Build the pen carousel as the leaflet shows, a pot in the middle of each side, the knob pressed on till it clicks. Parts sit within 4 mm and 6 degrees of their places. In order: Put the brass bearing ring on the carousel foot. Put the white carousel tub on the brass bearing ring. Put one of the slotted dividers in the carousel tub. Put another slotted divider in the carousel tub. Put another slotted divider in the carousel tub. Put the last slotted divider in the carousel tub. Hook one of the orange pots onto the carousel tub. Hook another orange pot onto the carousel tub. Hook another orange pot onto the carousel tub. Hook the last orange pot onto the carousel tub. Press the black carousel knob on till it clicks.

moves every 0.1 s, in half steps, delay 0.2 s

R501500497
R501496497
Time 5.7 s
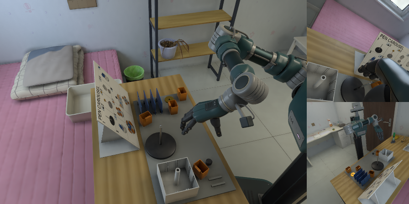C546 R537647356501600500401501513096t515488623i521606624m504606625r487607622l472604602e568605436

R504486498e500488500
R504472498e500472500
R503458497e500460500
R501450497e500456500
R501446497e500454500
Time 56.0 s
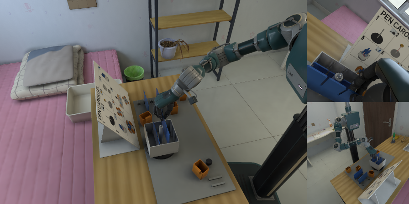C546 R508682403498600499402498483000t515540624i525552625m507553625r490543556l478542551e580650476

R502542499
R501528497
R501514497
hold
R504500498
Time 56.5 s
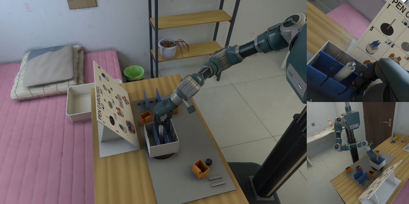C546 R508693403498600500402498483000t516540624i525552625m507553625r490543556l478542551e583654474

hold
Rt503513495i497494497m499494497
Rt501504499i499498499m499498499
R502498499t500499500i500501500m500501500
Rt500499500i501501500m500501500
R501496497t500498500i500502500m501502500
R501478497t500498500i500502500m500502500e491488504
R499460503t500494500i500507500m500506500r500499501l500499501e487480510
R487458536t500490500i500511500m500510500r500499502l501497503
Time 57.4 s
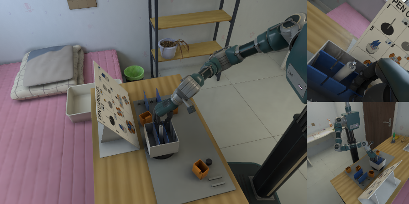C546 R508693403498600500402498483002t515538624i525554626m507555625r490543556l478542551e584654474

R474470572502498499500t500492500i499509500m499509500r500498506l500499504
R462486599r500499504l501498504
R456498612500496500500r500497504l501499505
R454504617502496499500r500498503l501499504
R454504617502496499500r500499503l500500503
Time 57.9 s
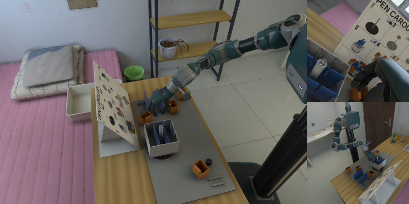C546 R503686417499600501402499482022t515528624i524565625m506565625r490541560l478540554e583648483

R453506615502496499500r500500502
R453504615r500500502l500500502
R456504612502498499500r500500502
R461510603502498499500
R475522569r500501501
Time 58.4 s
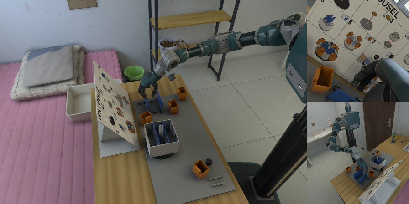C546 R490687448500600501402500478023t515528624i524565626m506566625r490539564l478539559e587641494

R489530531
R500524504
hold
hold
hold
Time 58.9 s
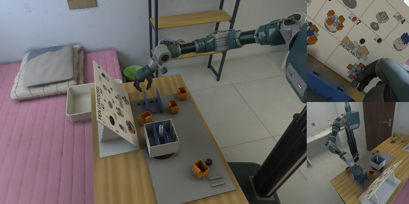C546 R484693464501600501403501477023t515528624i524565626m506566625r490540566l479539560e586639494

R504506498499498498500t500503500i500497500m500497500
R504516498t500505500i500494500m500495500
R504522498m500495500e497502497
R504524498t500505500i500494500m500495500
R502520499t499504500i500494500m500495500
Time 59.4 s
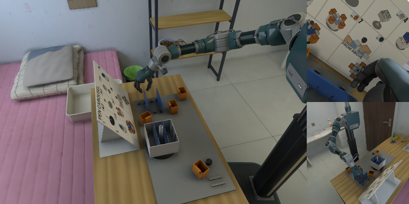C546 R484696464502600501403502476016t515531624i524562626m506563625r490540566l479539560e586640494

R503516497t499504500i500494500m500495500
R503508497t500504500i500494500m500495500
Rt500505500i500495500m500495500
Rt500505500m500495500
Rt500503499i499496499m500499499
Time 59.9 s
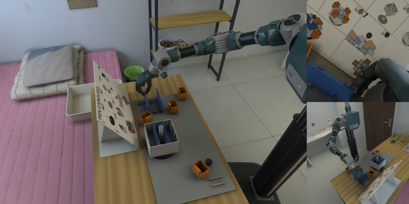C546 R485700464502600501403502476003t515537625i524553626m506555626r490540566l479539560e586641493

R502500499t501509496i498494497m500497497r500500498l500500498
Rt502515494i497491496m499495496r500500497l501500497
Rt502517493i497491496m499494497
R503496497r500500497l501501497
R503482497i498490496r500500497
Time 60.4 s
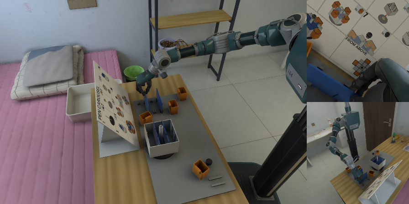C546 R484700464502600501403502476000t515538624i524552626m506553624r491540564l479539558e586641493

R503468497i498490496l500500498
R503454497500498500500r500500497l500500498
R507448491500494500500
R525438466500478500500r499500497l500501498
R546434435500458500500
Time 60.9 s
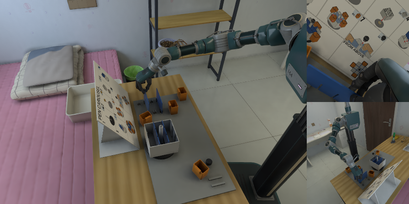C546 R485693464501600501403502476000t515539624i524551626m505553625r491540560l479540554e586638495

R558428417498444501500
R561428409498438501500r500501499l500501498
R558432401498436501500
R550438392497432499500
R532448382497426499500m500494497r500502499l500501499
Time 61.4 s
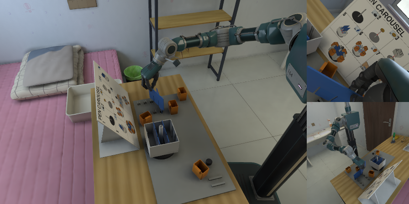C546 R495677448500600500419501442000t515539624i524551626m505553625r490540558l478541553e588635499

R514460375497422499500
R491476371497422497500
R477490373497426497500
R471498380497432499500
R469502391497438499500
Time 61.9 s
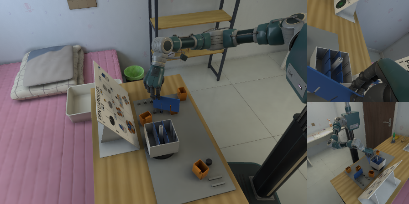C546 R501665418502600498473499404000t515539624i524551626m506553625r490542556l478542551e573632484

R481514424498456501500
R492528460498476501500
R500528489
R501512497500498500500
hold
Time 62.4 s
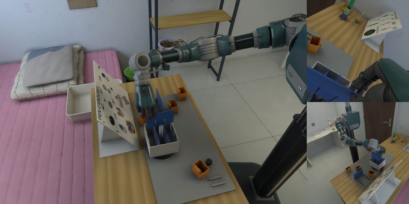C546 R494669394505600497520496402000t515539624i524551626m506553625r490542556l478542551e558626453

hold
R506492499497506508500
R510486502490510513500
R509488505491508510500e514514538
R504496500
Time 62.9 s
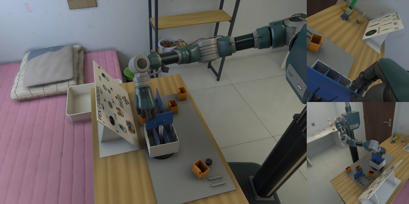C546 R494669394503600496519495402000t515539624i524551626m506553625r490542556l478542551e559627454

R502506495
R502516495
R504520498
R503520501501500497500i497490496r500501499
R500520500502500495500
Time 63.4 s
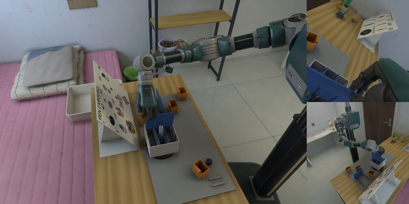C546 R495670394498600492516492402000t515539624i524551626m506553625r490542556l478542551e561630459

R498518496501500493500
R500510496
hold
hold
hold
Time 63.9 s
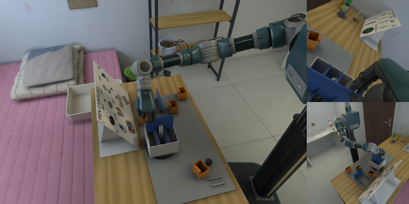C546 R494675394502600493515492401000t515539624i525551626m506553625r490543556l478542551e560630456

hold
hold
R503516497502500499500
R504532498
R504546498
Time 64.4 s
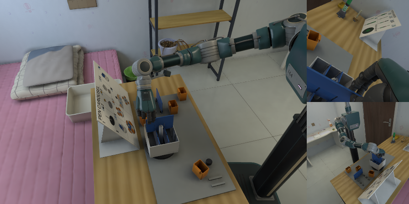C546 R494676395502600493515493401000t515539624i525551626m506553625r490543555l478542551e560630456

R502550499499500498500t503515494i496489495
R502552499
R504550498
R504542500
R504528498
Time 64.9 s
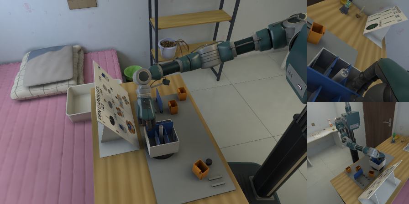C546 R495688395504600493515492401000t515539624i524551625m506553624r490543555l478542551e561633452

R504514498
Rm500495498
hold
hold
R502500499t502508498i499495498m500497499
Rt500499500i500499500m499500500
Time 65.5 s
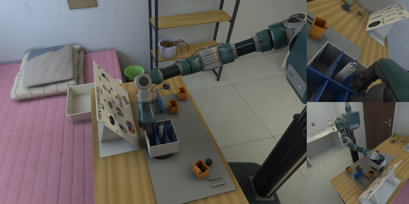C546 R495693395503600493515492402000t515539623i524551625m506553625r490543555l478542551e561635450

Ri500501500m500501500
R504496498t500498500i500501500m500502500
R504480498t500498500i500503500m500502500
R504464505500504500500t500498500m500503500
R506458534501520502500t500492500i500514501m500509500r500498504l500498503e513502566
R510464570503540501500i500513500m500509500l500499503
R514480600503556501500i499509499m500508500r500498507l501498506
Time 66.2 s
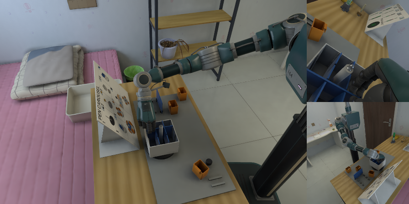C546 R495689395503600493514493401004t514536624i524554626m506556625r490543555l478542551e562635452

R515494613503566501500l500500504
R515502617503570501500
R515502617502570499500r500500502l500500502
R515504617504570498500r500500502e571492591
R514502616504570498500
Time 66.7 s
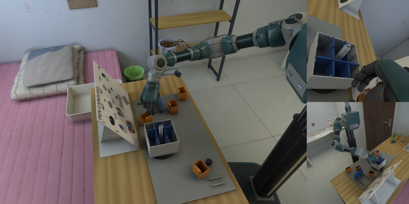C546 R497686421499600496464496407022t514528624i523566625m506566625r490541563l478540557e577640483

R514502616501570497500r500500502l501500501
R514504616501570497500
R514506614503568497500
R511508602503562497500l500499501
R508520564501540497500
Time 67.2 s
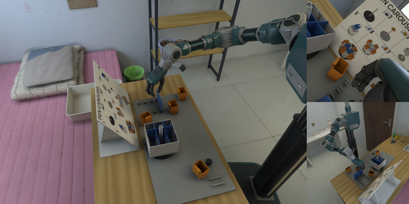C546 R501687456499600500412499453023t514528624i523566625m506566625r490541566l479540559e598636505

R505530526502518499500
R502524506
R501508497500500500500
hold
hold
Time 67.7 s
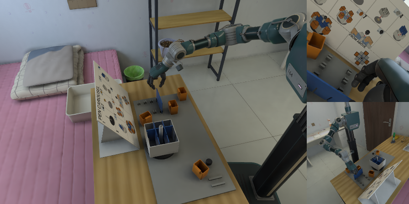C546 R502692468501600502403501476023t514528624i523566625m506566625r490541566l479539559e601637507

R504512500499502498500t501501500i500498500m500498500
R504524500t501504500i500496500m500496500
R504530498
R504526498i500496500m500496500
R504522498t500503500i500496500m500496500
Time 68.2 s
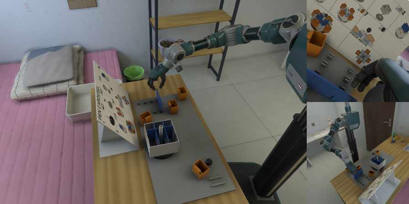C546 R502695469502600501403502477020t515529624i523564625m506564625r490541566l479539559e602638506

R501516497i500496500m500496500
R501508497t500503500i500496500m500496500
Rt500503500i500496500m500496500
Ri500496500m500496500
Rt499503500i500495500m500496500
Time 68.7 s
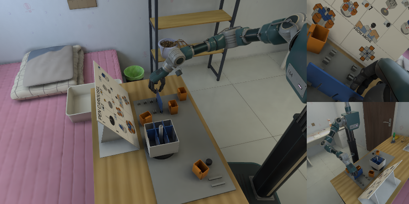C546 R502700469502600501403502477009t515534624i523558625m506558625r490541566l479539559e602640505

Rt499503500i500495500m500496500
Rt500503500m500496500
Rt500501500i500499500m500499500
R501496497t501508497i499497498m500498498r500500498l500500499
R501484497t502515495i498494497m500495497r500500497l501500497
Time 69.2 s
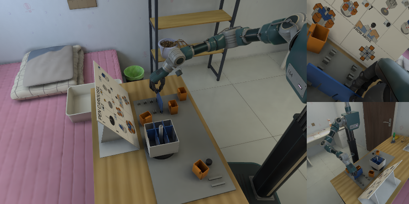C546 R503700469501600501403502477001t515537624i524552626m506553625r490541566l479539559e602640505

R503468497t502516494i498492497m500494496
R502456495m499493497r500500497
R501450487500496500500i498491497r500500497l501501497
R498442453500478500500t501515495i498491496m499493497
R496438419500460500500r500500497
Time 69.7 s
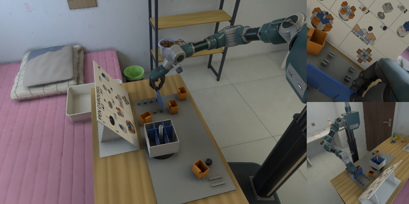C546 R502695469501600501403502477000t515539624i523552626m506552624r490541563l479539557e602638506

R496438393500446500500r499500497l500500498e451486477
R495436387498442501500
R493434386496442502500
R493436386496442502500t502515494r500501498l500501498
R495436385498442501500
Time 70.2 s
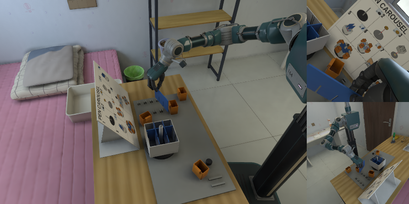C546 R501679448501600500418501443000t515539624i524552625m506552625r490540559l479540553e592635502

R495436385498442501500
R495436385498442501500
R495436385497442499500r500502499l500501499
R494438383497440499500
R492444384496440500500
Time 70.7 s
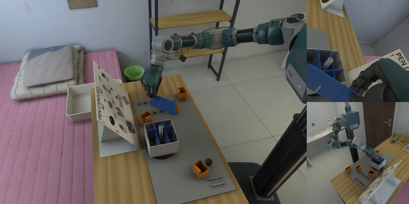C546 R498662418501600498458499409000t515539624i524552625m506552625r490541557l479541551e573631485

R494470383497442499500
R495504391497446499500
R498556429498464501500
R501594471
R504592498500498500500
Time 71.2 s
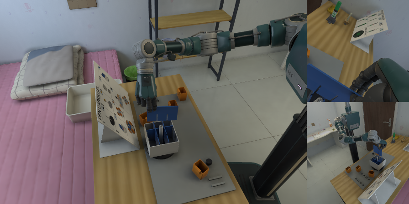C546 R496654385504600496515495401000t515539624i524552625m506552625r490543556l478542550e556621450

R503562503e505518491
R504530500501500502500
R504510498
hold
hold
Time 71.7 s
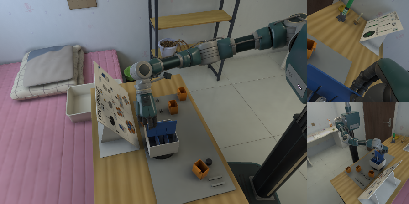C546 R496671385504600496518495402000t515539624i524552625m506552625r490543556l478542550e558627449

R504492500498496501500
R507488501494492502500
R506496499496492502500
R506510499
R503516497
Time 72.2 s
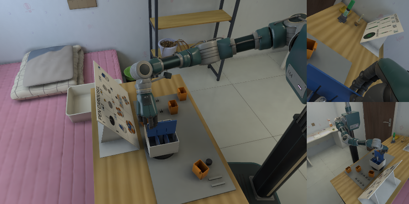C546 R496670384503600494521494402000t515539624i524552625m506552625r490543556l478542550e558627449

R501518497501500497500
R499518498501500493500
R498516496501500493500
R501510497
hold
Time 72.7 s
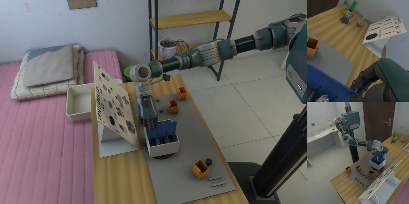C546 R496674385506600494522493403000t515539624i524552625m506552625r490543556l478542550e558627446

hold
hold
hold
R503498497
R503506497
R504522498
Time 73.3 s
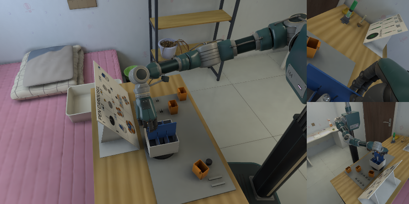C546 R496675384507600494522493403000t515539624i524552625m506552625r490543556l478542550e557627445

R504538498
R504548498
R506552498502502499500
R506554498
R504546498
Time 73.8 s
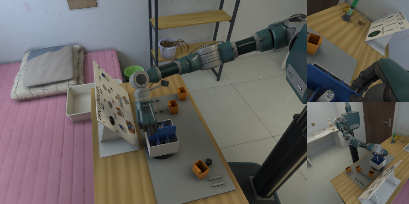C546 R496682384507600494522493403000t515539624i524552625m506552625r490543556l478542550e558629442

R504536498
R506520499
R506508499
hold
R504502498
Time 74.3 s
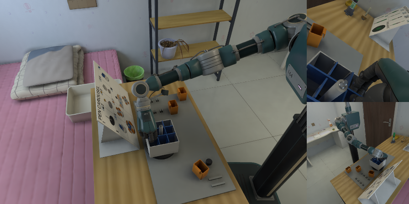C546 R497693384508600495521493403000t515539624i524552625m506552625r490543556l478542550e559631438

hold
hold
Rt501512496i498493497m500494497
R504500500t500505499i499497499m500498499
Rt500499500i500501500m500501500
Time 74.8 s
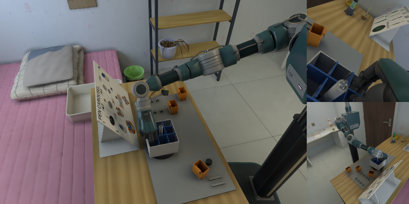C546 R496693384508600495521493403000t515539624i524552625m506552625r490543556l478542550e559631437

R504496498t500499500
R506482498t500498500i500502500m500502500
R507462495t500498500i500502500m500502500
R513438484500496500500t500495500i500506500m500506500r500500501l500500501
R524428464500492500500t500490500i500512500m500512500r500498504l500498503e495482509
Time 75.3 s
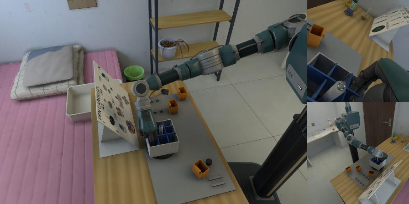C546 R497691384508600495521494403003t515536624i524554625m506554625r490543556l478542550e559631438

R543450432501488502500t500485500i500517500m500517500r500499504l501497504e497490493
R559480410503482503500t500482500i500518500m500519500r500498507l500499504
R574500403503478503500t500481500i500519500m500519500l500499503
R582508411502478504500t500481500i500519500m500518500r500500504l500500502e506516473
R596522433502478504500t500485500i500516500m500515500r500500502e510522498
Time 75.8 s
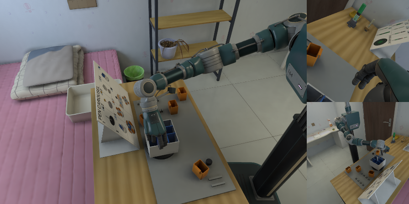C546 R506680369506600497532495405040t515519624i524573625m506574625r490541562l478540555e559630439

R605530455502478504500t500491500r500500502l501500502e514532513
R611538479502478504500e521544528
R611542494502480504500e525546537
R606544503501482502500l500500502
R594546506501484502500
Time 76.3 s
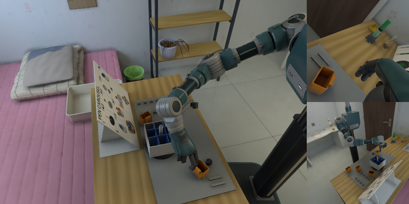C546 R532687356503600501551499414076t515501624i524592625m506592625r490541566l479539558e562638440

R560544503500490500500
R526540500500496500500
R506524499
hold
R502500499
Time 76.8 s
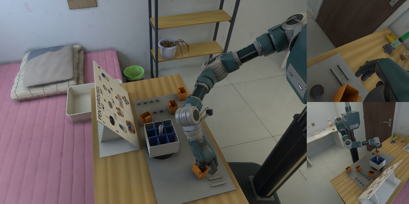C546 R548698357501600501559500419076t515501624i524592625m506592625r490541566l479539559e568647446

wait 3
R499508498500498500500t500505500i500495500m500495500
R497518497501498502500
R498526496t500505500m500495500
R501530497t500505500i500495500m500495500
R504528498t500505500i500495500m500495500
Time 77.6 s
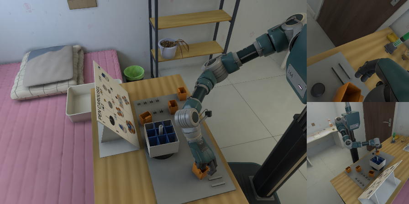C546 R547701357501600501560500420069t515504624i524588625m506588625r490541566l479539559e569648445

R504520498i500495500m500495500
R502510499t500504500i500495500m500495500
Rt500504500i500495500m500495500
Rt500504500i500495500m500495500
R502500499t500501500i500499500m501500500
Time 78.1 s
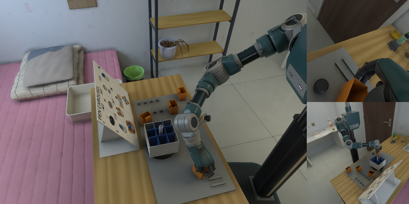C546 R547707357501600501560501420056t515510624i524582625m506582625r490541566l479539559e570650444

Rt501508500i500498500m500498500r500500499l500500499
Rt501515498i499495499m500495498r500500497l501500497
Rt501519498i499492499m500492498
R502496499t501517498m500492498r500500497
R501482497t501518498i500490499m500490498r500500497l501500498
R497466499500506500500l500500498
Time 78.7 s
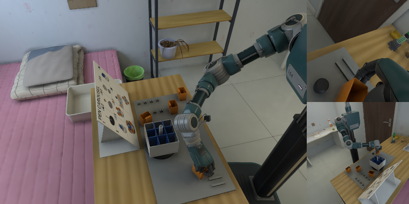C546 R547707357501600501560501420051t515513624i523580625m506580625r490540563l479539557e570650444

R483462505500530500500r500500497l500500498
R465466510498554501500r499500497l500500498
R456470514498570501500e504496550
R452472516500576500500t501518497r500501497l500501498
R452472514500576500500
